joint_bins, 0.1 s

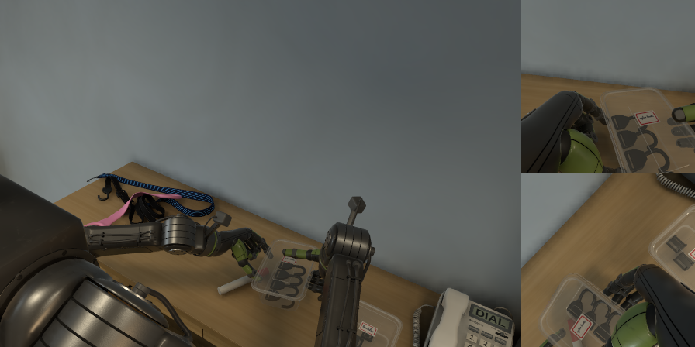R joints 28 35 -15 98 52 -88 99, 529 -226 898, 15 81 -57, 41 -58 -71, 80, tips 15 -12 123, 21 86 128, 4 79 125, -13 77 123, -28 104 102. L joints 35 8 -60 92 2 -53 100, 514 -132 863, 17 -72 -67, -97 -23 0, 40, tips 12 -9 125, 15 -85 125, 7 -43 72, -10 -41 64, -22 -39 58. Torso joints 436. Camera -91 -451 1535, 74 42 -53, 53 -85 6

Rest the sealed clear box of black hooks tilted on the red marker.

122 126 130 133 128 132 130 209 128 128 128 128 128 128 128 128 128 128 128 128 128 128 128 127 132 127 136 128 121 125 108 128 128 128 128 128 128 128 128 128 128 128 128 128 128 128 128
